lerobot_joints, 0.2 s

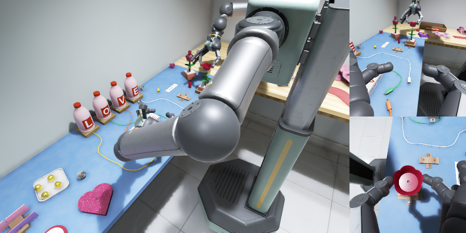R joints 31 74 -39 125 -63 17 133, 381 -185 964, -3 69 -72, 100 5 0, 48, tips 0 -34 145, 23 86 140, 0 32 146, -23 87 140. L joints 88 97 -127 106 -14 67 127, 350 318 994, 13 -98 -14, -99 -14 0, 46, tips 0 33 129, 23 -96 135, 0 -31 131, -23 -103 129. Torso joints 768. Base. Camera -28 801 1492, 42 -63 -65, -85 -52 -4
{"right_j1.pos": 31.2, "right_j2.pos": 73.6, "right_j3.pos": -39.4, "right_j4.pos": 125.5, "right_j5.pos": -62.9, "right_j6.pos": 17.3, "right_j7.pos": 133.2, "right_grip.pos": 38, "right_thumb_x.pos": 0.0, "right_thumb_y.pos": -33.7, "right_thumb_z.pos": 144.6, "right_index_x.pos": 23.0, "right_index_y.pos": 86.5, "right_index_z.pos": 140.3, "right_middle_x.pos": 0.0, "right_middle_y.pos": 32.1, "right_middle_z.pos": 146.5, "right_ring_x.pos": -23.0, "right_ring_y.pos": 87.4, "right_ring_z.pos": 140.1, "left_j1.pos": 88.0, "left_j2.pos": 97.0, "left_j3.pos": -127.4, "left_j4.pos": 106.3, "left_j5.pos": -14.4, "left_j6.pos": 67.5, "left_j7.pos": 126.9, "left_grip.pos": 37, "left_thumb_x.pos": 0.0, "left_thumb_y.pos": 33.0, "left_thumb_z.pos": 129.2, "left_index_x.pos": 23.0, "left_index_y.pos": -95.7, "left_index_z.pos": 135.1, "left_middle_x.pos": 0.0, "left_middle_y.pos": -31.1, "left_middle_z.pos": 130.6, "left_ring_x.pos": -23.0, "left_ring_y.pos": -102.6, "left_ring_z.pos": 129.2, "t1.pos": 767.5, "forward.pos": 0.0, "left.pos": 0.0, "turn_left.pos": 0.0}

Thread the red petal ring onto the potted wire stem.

{"right_j1.pos": 30.5, "right_j2.pos": 73.2, "right_j3.pos": -39.9, "right_j4.pos": 124.9, "right_j5.pos": -62.5, "right_j6.pos": 16.6, "right_j7.pos": 132.3, "right_grip.pos": 26, "right_thumb_x.pos": 0.0, "right_thumb_y.pos": -29.3, "right_thumb_z.pos": 143.8, "right_index_x.pos": 23.0, "right_index_y.pos": 86.5, "right_index_z.pos": 140.2, "right_middle_x.pos": 0.0, "right_middle_y.pos": 25.5, "right_middle_z.pos": 145.5, "right_ring_x.pos": -23.0, "right_ring_y.pos": 87.2, "right_ring_z.pos": 140.3, "left_j1.pos": 88.0, "left_j2.pos": 97.0, "left_j3.pos": -127.4, "left_j4.pos": 106.3, "left_j5.pos": -14.4, "left_j6.pos": 67.5, "left_j7.pos": 126.9, "left_grip.pos": 37, "left_thumb_x.pos": 0.0, "left_thumb_y.pos": 33.2, "left_thumb_z.pos": 129.5, "left_index_x.pos": 23.0, "left_index_y.pos": -99.7, "left_index_z.pos": 131.5, "left_middle_x.pos": 0.0, "left_middle_y.pos": -31.2, "left_middle_z.pos": 130.5, "left_ring_x.pos": -23.0, "left_ring_y.pos": -102.6, "left_ring_z.pos": 129.4, "t1.pos": 767.5, "forward.pos": 0.0, "left.pos": 0.1, "turn_left.pos": 0.0}
